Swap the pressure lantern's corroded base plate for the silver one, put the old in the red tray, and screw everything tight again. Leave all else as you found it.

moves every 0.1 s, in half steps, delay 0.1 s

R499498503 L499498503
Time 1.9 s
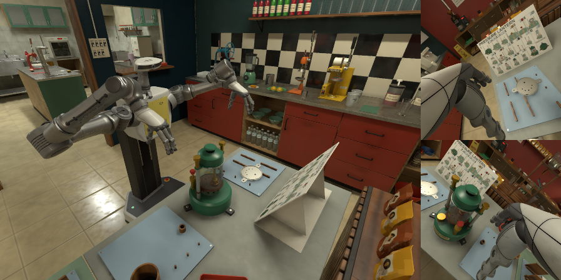C529 R452596416500600500585500447104t509490633i525612635m507613635r489613631e357585406 L539594507500600500415500553104t509510633i525388635m506387635r489387631e533574604

R499496503 L499496503
R499490503e504494498 L499492503e501496497
R499482503e504486498 L499484503e502486499
R497474504e504480498 L497476504e502478499
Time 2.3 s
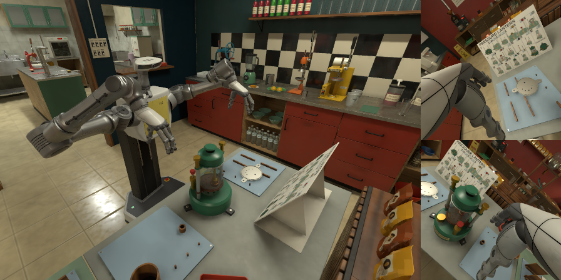C529 R452594416500600500585500447104t509490633i525612635m507613635r489613631e357584406 L539593506500600500415500553104t509510633i525388635m506387635r489387631e533574603

R497470504e504474498 L497470504e501474497
R499464503e504466500 L499462503e501468497
R499456503e508462498 L499456503e501462497
R499448503e508460498 L500450504e501456497
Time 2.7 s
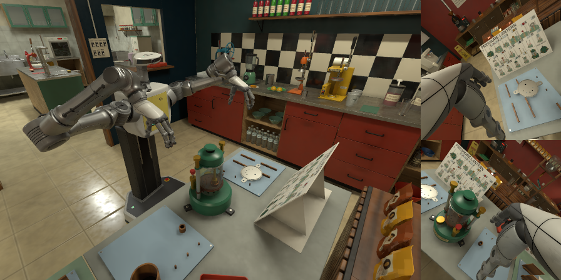C529 R452587416500600500585500447104t509490633i525612635m507613635r489613631e357577406 L539586506500600500415500553104t509510633i525388635m506387635r489387631e533567603

R499444503e510456497 L500444504e498452496
R500450504e508458498 L499450503e500458496
R500456504e506462499 L499456503e501462497
R499460503e505464497 L499460503e501464497
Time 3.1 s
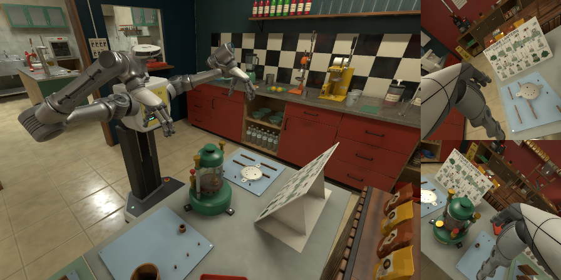C529 R452576416500600500585500447104t509490633i525612635m507613635r489613631e358568406 L539575507500600500415500553104t509510633i525388635m506387635r489387631e532557603

R499460503e504462498 L499460503e502462499
R497454504e504458498 L497456504e501458497
R497452504e506458499 L497452504e501458497
R499456503e506462499 L499456503e501460497
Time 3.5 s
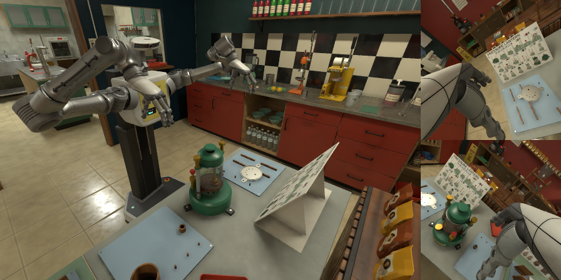C529 R452567416500600500585500447104t509490633i525612635m507613635r489613631e358558406 L539566507500600500415500553104t509510633i525388635m506387635r489387631e532548603

R499460503e505464497 L499460503e501462497
R499458503e504460498 L499458503e502462499
R499454503e504458500 L499454503e501458497
R498456505e506460499 L500456504e501460497
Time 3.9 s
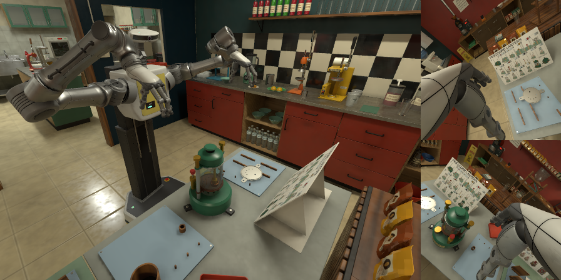C529 R452558416500600500585500447104t509490633i525612635m507613635r489613631e358549406 L539556506500600500415500553104t509510633i525388635m506387635r489387631e533538603

R498456505e506462499 L498456505e501462497
R499456503e508462498 L497458504e501462497
R499458503e505464497 L499460503e501462497
R499456503e505460497 L499458503e501460497
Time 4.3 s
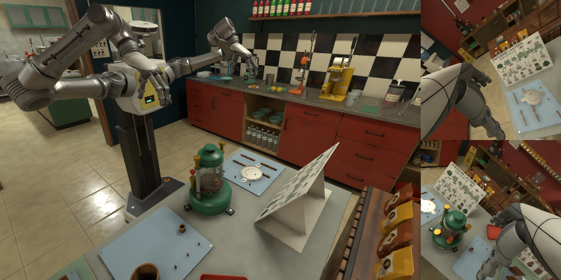C529 R452549416500600500585500447104t509490633i525612635m507613635r489613631e358540406 L539547506500600500415500553104t509510633i525388635m506387635r489387631e532529603

R499454503e506460499 L499456503e501460497
R497456504e506462499 L500456504e501462497
R497460504e504464498 L498460505e501464497
R500460504e505462497 L497460504e501462497
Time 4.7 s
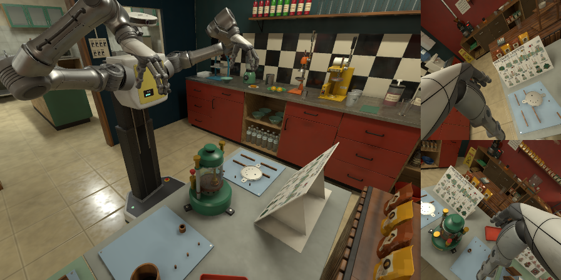C529 R452539416500600500585500447104t509490633i525612635m507613635r489613631e358531406 L539538506500600500415500553104t509510633i525388635m506387635r489387631e532520603

R500458504e506462499 L499458503e501462497
R499460503e506464499 L499460503e501464497
R499460503e505466497 L500462504e501466497
R497458504e506464499 L499458503e501464497
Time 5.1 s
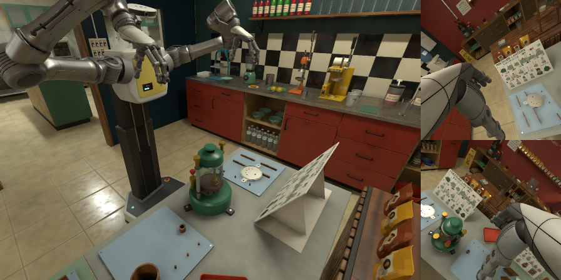C529 R452531416500600500585500447104t509490633i525612635m507613635r489613631e358522406 L539529506500600500415500553104t509510633i525388635m506387635r489387631e532511603

R497462504e505466497 L497462504e501466497
R497460504e505464497 L497460504e501464497
R500456504e508462498 L500456504e501462497
R500460504e506464499 L500460504e501464497
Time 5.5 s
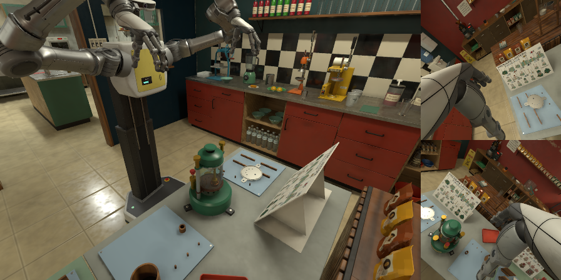C529 R452522416500600500585500447104t509490633i525612635m507613635r489613631e358513406 L539521506500600500415500553104t509510633i525388635m506387635r489387631e532503603

R499462503e505466497 L498464505e501466497
R497462504e505466497 L497464504e501464497
R497466504e504466498 L499466503e502466499
R497472504e502468499 L499472503e502472499
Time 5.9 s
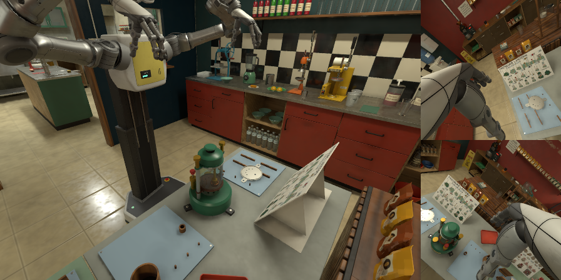C529 R452514416500600500585500447104t509490633i525612635m507613635r489613631e358505406 L539513506500600500415500553104t509510633i525388635m506387635r489387631e532494603

R500478504e504478498 L498480505e502482499
R500486504 L498488505e501490497
hold
L499496503
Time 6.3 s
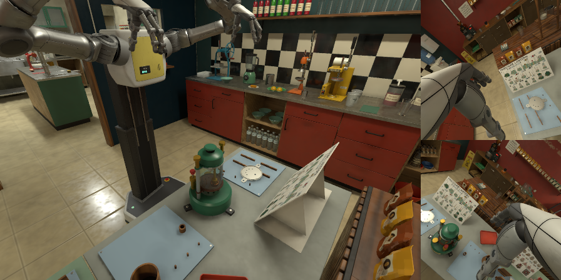C529 R452511416500600500585500447104t509490633i525612635m507613635r489613631e357499406 L539509507500600500415500553104t509510633i525388635m506387635r489387631e533489604

L499496503
hold
hold
B501499499
B507494496
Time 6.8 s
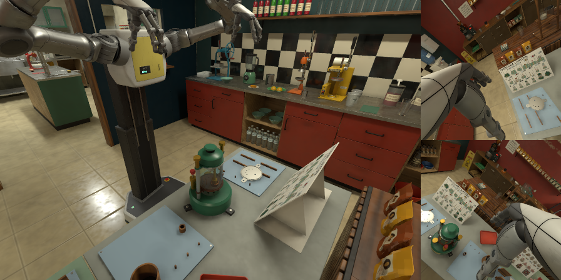C529 R452511416500600500585500447104t509490633i525612635m507613635r489613631e357499406 L539509506500600500415500553104t509510633i525388635m506387635r489387631e533489604

B517487490
B526479484
B534471479
B541465475
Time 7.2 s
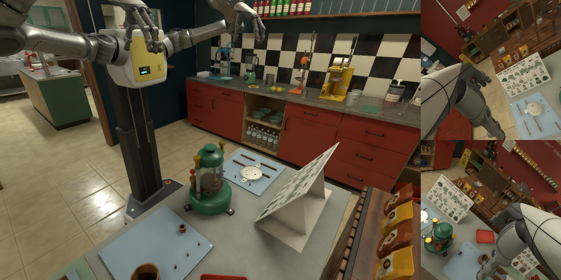C529 R451510405500600500583500444104t509490633i525612635m507613635r489613631e356500399 L541509492500600499417500556104t509510633i525388635m506387635r489387631e537489591

B544463473
B544463472
B542464473
B539467476
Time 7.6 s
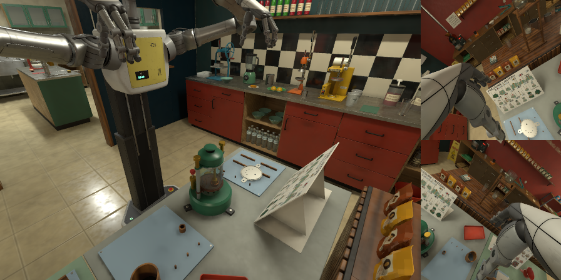C529 R445511373500600501578501437104t509490633i525612635m507613635r489613631e350499379 L542510453500600501422499563104t509510633i525388635m506387635r489387631e546489556

B532473480
B523480485
B514488491
hold
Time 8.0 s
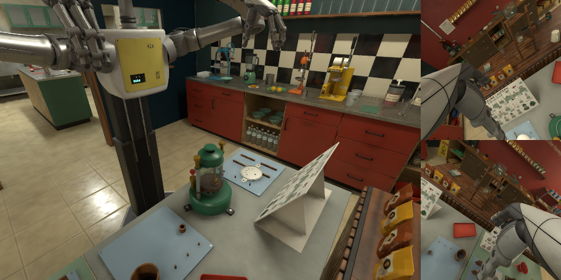C529 R439511355500600501574501433104t509490633i525612635m507613635r489613631e344499364 L540509429500600501426499567104t509510633i525388635m506387635r489387631e551489529

hold
hold
hold
hold
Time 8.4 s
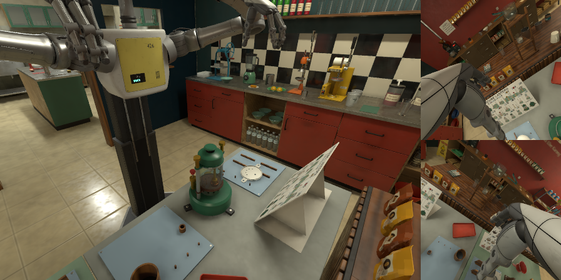C529 R439510357500600500574500433104t509490633i525612635m507613635r489613631e343499363 L540509431500600500426500567104t509510633i525388635m506387635r489387631e551489527

hold
hold
hold
hold
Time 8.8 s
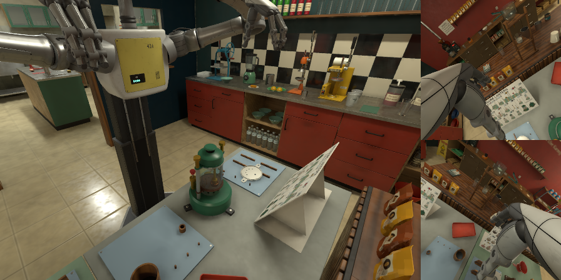C529 R439511354500600501574501433104t509490633i525612635m507613635r489613631e343499363 L540509428500600501426499567104t509510633i525388635m506387635r489387631e551489526

hold
hold
R500500500 Li498500500m499514500r500505501
Li495500500m498542489r499529498
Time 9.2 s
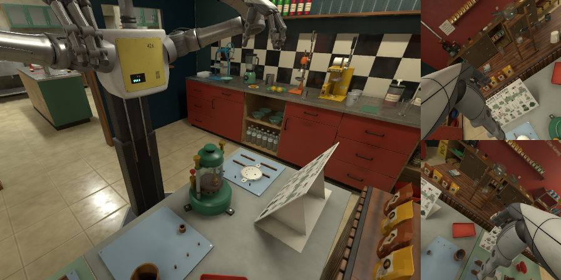C529 R439511356500600500574500433104t509490633i525612635m507613635r489613631e343499363 L540509430500600500426500567104t509510633i525388635m506388635r489387631e551489526

Li493500500m499560463r499563474
Li494500500m501548448r501562447
Lm502523458r504535447
L499498506m501505480r503509469
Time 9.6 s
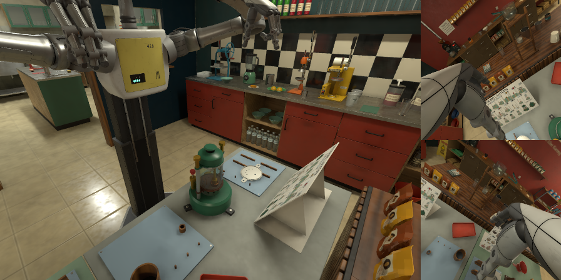C529 R439511355500600500574500433104t509490633i525612635m507613635r489613631e343499363 L540509429500600500426500567074t509510633i518388635m506451592r490455593e551489526

Lm501501494r500501491
Lr500500495
Lm500500499
hold
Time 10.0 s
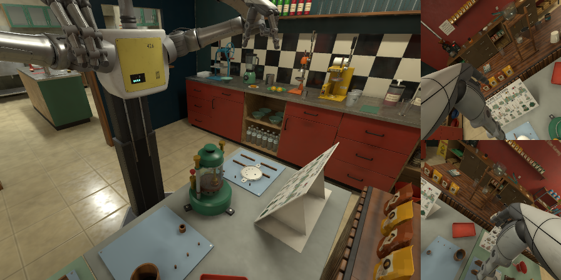C529 R439511355500600500574500433104t509490633i525612635m507613635r489613631e343499363 L540509429500600500426500567073t509510633i517388634m507453580r489457573e551489526

L506506505r500500499
L530534507496494498500e505514516
L568578513492488496500e511532540
L602626527491486495500e514552567
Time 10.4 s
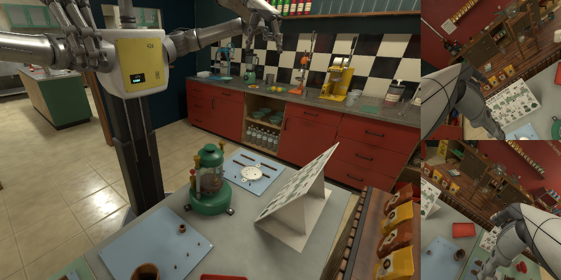C529 R438511355500600500574500433104t509490633i525612635m507613635r489613631e343499363 L545515429501600499424502565074t509510633i517388634m507453580r489457572e551490528

L617670554491486492500e512562594
L612704586493492490500e504564613
L584722619498500494500e493560622
L543722644502506499500e482550620
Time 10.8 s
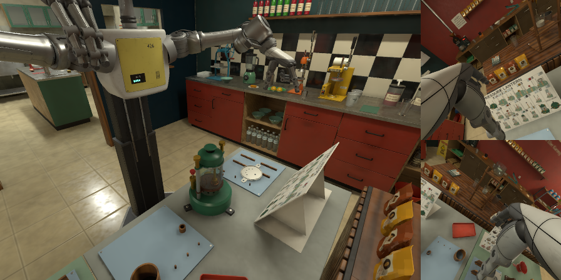C529 R439511355500600500574500433104t509490633i525612635m507613635r489613631e343499363 L569554442507600495420508559074t509510633i517388634m507453580r489457572e553502547

L503700652505512504500e474536611
L475664641507512510500e473524589
R497500500 L466616610506510511500e478510563
L475562562503506508500
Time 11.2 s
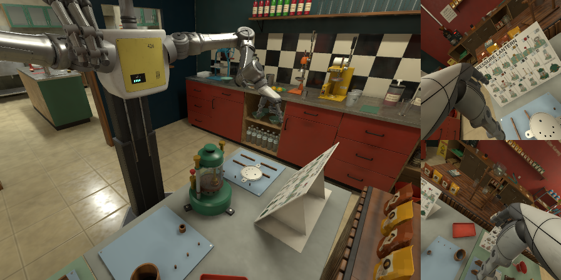C529 R439510356500600500574500433104t509490633i525612635m507613635r489613631e343499363 L569594473503600499424503565074t509510633i517388634m507453580r489457572e548510571

L488524524
hold
L498498501501500502500
hold
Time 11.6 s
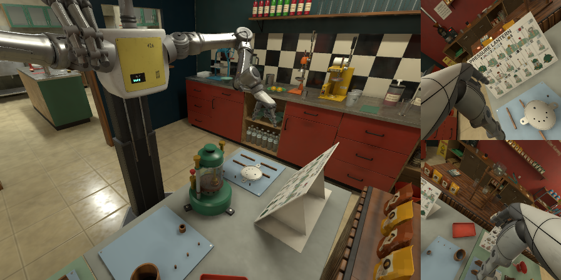C529 R439511355500600500574500433104t509490633i525612635m507613635r489613631e343499363 L567599478500600500425500566074t509510633i517388634m507453580r489457572e546511576

hold
hold
Ri499500500m500496500
Ri497500500m499475496r499483501
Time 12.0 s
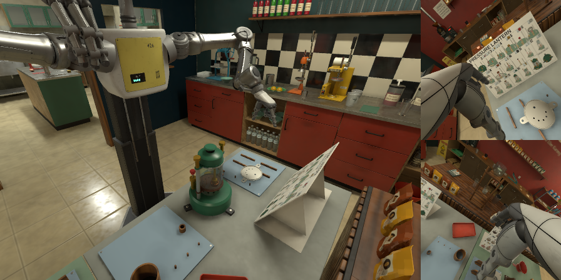C529 R439511356500600500574500433104t509490633i525612635m507613635r489613631e343499363 L567599478500600500425500566074t509510633i517388634m507453580r489457572e546510576

Ri494500500m499446477r499454491
Ri493500499m500443458r500434460
Rm501464454r501450443 L498498501
Rm501487471r502478452
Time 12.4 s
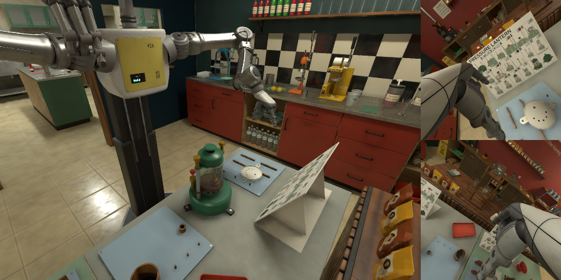C529 R439511355500600500574500433077t509490633i518612634m505553604r488552608e343499363 L567599478500600500425500566074t509510633i517388634m507453580r489457572e546510576

Rm501497489
Rm500499494r501500493
hold
hold
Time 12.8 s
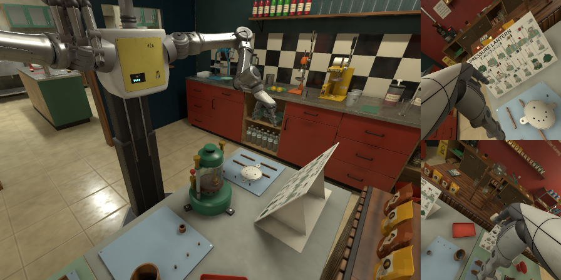C529 R439511356500600500574500433074t509490633i517612634m507547582r490543572e343499363 L567599478500600500425500566074t509510633i517388634m507453580r489457572e546510576

hold
R498498504502502499500
R499498506503502498500
R503498508505504496500
R506498511508508494500
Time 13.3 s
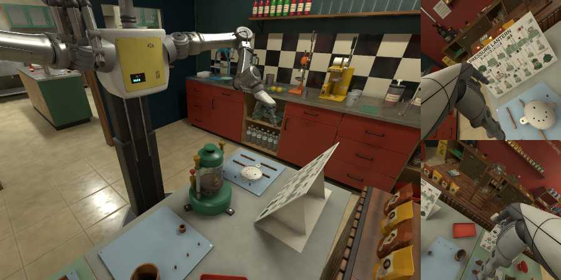C529 R439511356501600502573501432074t509490633i517612634m506547581r490543572e343499363 L567599478500600500425500566074t509510633i517388634m507453580r489457572e546510576

R507500515510510493500
R508500517513512490500e503498500
R512498519516514488500e501494502
R511496521517518487500e504498499
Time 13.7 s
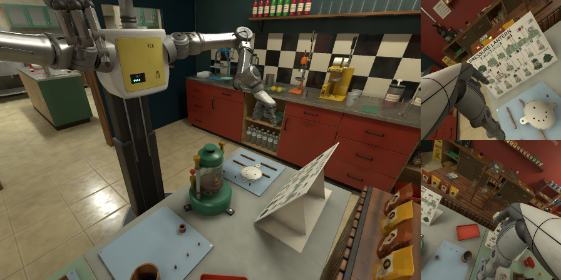C529 R442511359506599509568502427074t509490633i517612634m506547581r490543572e344499363 L567599478500600500425500566074t509510633i517388634m507453580r489457572e546510576

R513498523520520487500e504496499
R516498523525522486500e504496499
R516496528528524484500e506502498
R518496529529526482500e504500499
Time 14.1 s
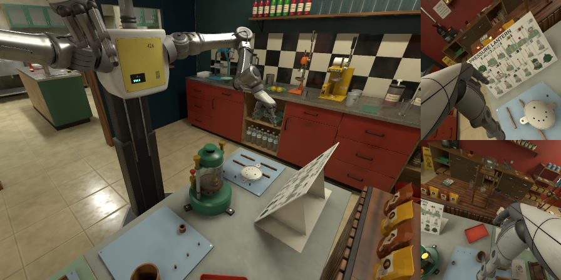C529 R446510364519596522557508418074t509490633i517612634m506547581r490543571e343498363 L567599478500600500425500566074t509510633i517388634m507453580r489457572e546510576

R519494531532530483500e503494500
R519492531535532483500e504496499
R519494531539534485500e506498498
R519492531543536484500e504498499
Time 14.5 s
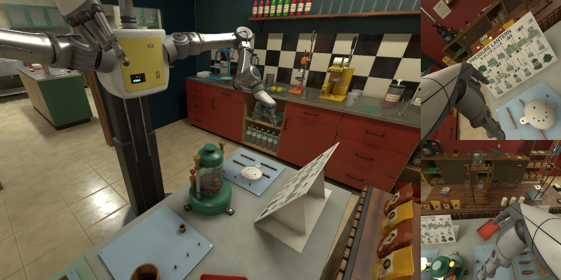C529 R451509371537585538539523411074t509490633i517612634m506547581r490543571e343497363 L567599478500600500425500566074t509510633i517388634m507453580r489457572e546510576

R519490531546540485500e497498500
R517490532549542485500e500498500
R516490531551544488500e504496499
R514492527554546491500e504496499
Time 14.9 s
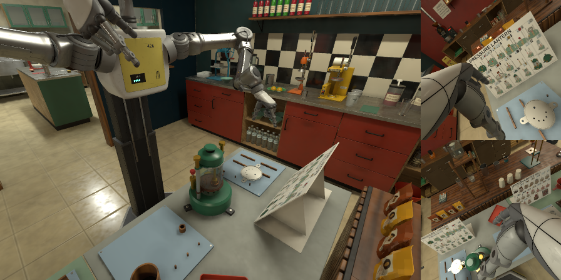C529 R457507378559563549516551415074t509490633i517612634m506547581r490543571e343496364 L567599478500600500425500566074t509510633i517388634m507453580r489457572e546510576

R514492527557548492500e500496500
R512492526561550494500e500496500
R510492523563552497500e503494500
R507496522564552498500e501496502
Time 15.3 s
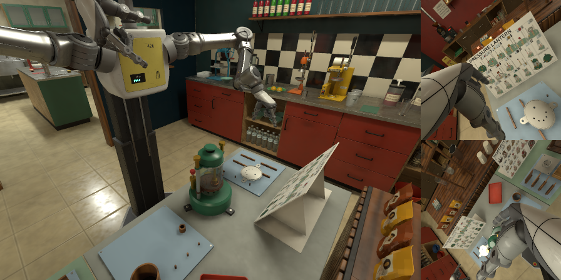C529 R461504384581538545493582443074t509490633i517612634m506547581r490543571e343494364 L567599478500600500425500566074t509510633i517388634m507453580r489457572e546510576

R504498522568554500500e501498502
R501500522572556505500e500498500
R500502523575556508500e503496500
R498504527577556511500e501494502
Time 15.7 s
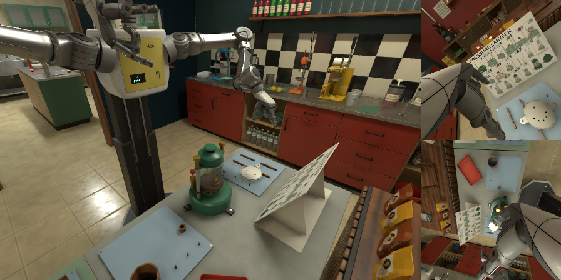C529 R463503387595521522479598498074t509490633i517612634m506547581r490543571e342493365 L567599478500600500425500566074t509510633i517388634m507453580r489457572e546510576

R496506534583554516500e501494502
R497504548597554521500e498494501
R500494566613550522500e497496502
R507480568613538516500e495498504
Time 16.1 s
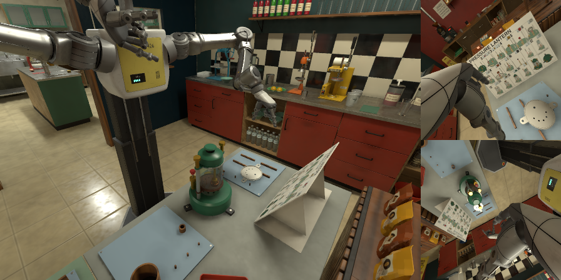C529 R463505394596528495482573566074t509490633i517612634m506547581r490543571e341491366 L567599478500600500425500566074t509510633i517388634m507453580r489457572e546510576

R517468548602526507500e495498504
R526466518584522498500e494502502
R533474487572526495500e496504501
R538492461566534500500e497504500
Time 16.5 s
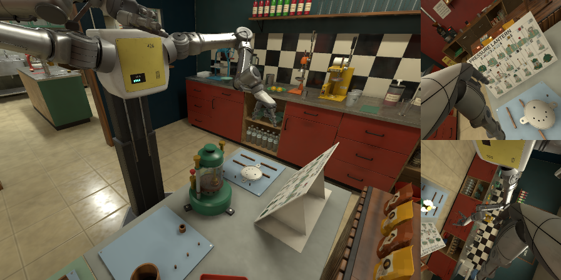C529 R467499404592540498500504600074t509490633i517612634m506547581r490543571e340490367 L567599478500600500425500566074t509510633i517388634m507453580r489457572e546511576

R545516440565544508500e505504496
R555548430570554522500e519508488
R562588432579562540500e541512478
R566618454584562556500
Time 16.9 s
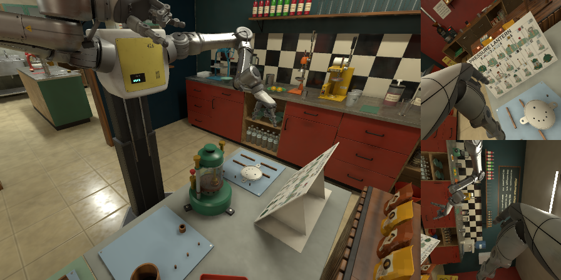C529 R478504392586551493533456583074t509490633i517612634m506547581r490543571e341490366 L567599478500600500425500566074t509510633i517388634m507453580r489457572e546510576

R563628484582560563500
R560622509577562564500e603518466
R554612527569562560500e613510473
R544602537558560556500
